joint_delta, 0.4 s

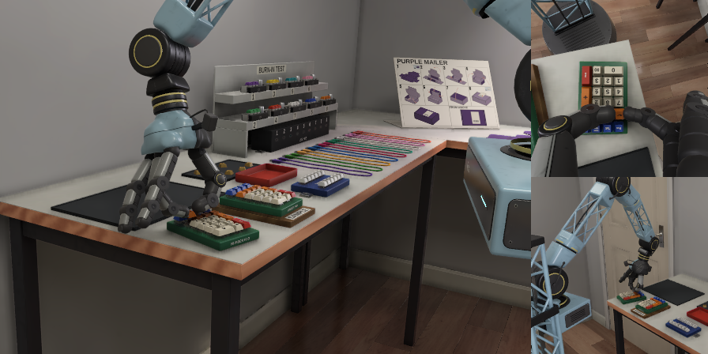R joints 18 40 16 107 2 53 -64, 615 -3 35, -30 23 -93, 53 84 3, 11, tips 0 -18 157, 30 113 166, 0 16 161, -30 110 168. Torso joints 456. Camera 286 900 340, 21 -95 -24, -97 -23 4

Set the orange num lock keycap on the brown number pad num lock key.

R501500500496500505499489t500502499i500503498m500496498r500500501
